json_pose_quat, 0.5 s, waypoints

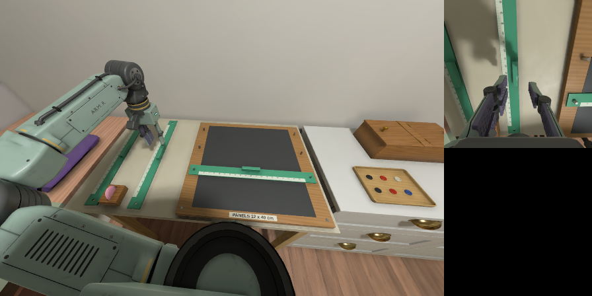R 629 305 100, -1 0 -100, -2 -100 0, 38. Base. Head 5 48. Camera 235 7 513, 67 6 -74, 9 -100 0
{"arm": {"position": [0.629, 0.305, 0.100], "rotation": [0.002, 1.000, -0.009, -0.003], "gripper": 0.038}, "base": [0.000, 0.000, 0.000], "head": [0.086, 0.838]}

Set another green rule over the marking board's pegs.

{"arm": {"position": [0.631, 0.313, 0.090], "rotation": [0.000, 1.000, 0.009, -0.001]}, "base": [0.000, 0.000, 0.001]}
